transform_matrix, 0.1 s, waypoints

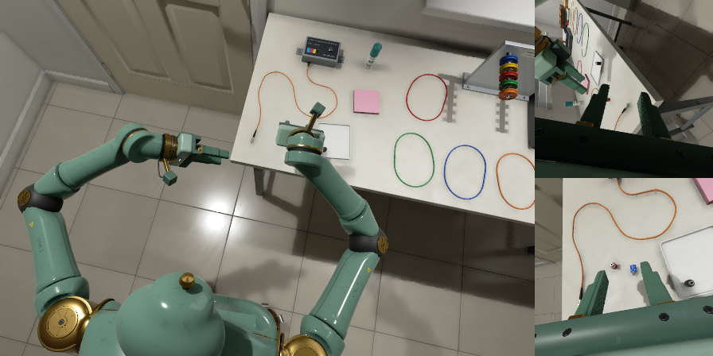R 701 -162 88, 64 8 -76, 0 -99 -11, 45. L 583 25 86, 15 -85 -50, -11 49 -86, 40. Camera 302 -137 917, 28 4 -96, 16 -99 1
right matrix: 0.766 0.002 0.643 0.701 -0.068 -0.994 0.084 -0.162 0.639 -0.108 -0.761 0.088; gripper: 0.045
left matrix: -0.983 -0.106 0.152 0.583 -0.184 0.491 -0.852 0.025 0.016 -0.865 -0.502 0.086; gripper: 0.040

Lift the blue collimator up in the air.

right matrix: 0.828 -0.018 0.560 0.702 -0.070 -0.995 0.072 -0.162 0.556 -0.099 -0.825 0.082
left matrix: -0.963 -0.229 0.143 0.594 -0.237 0.467 -0.852 0.019 0.128 -0.854 -0.504 0.087
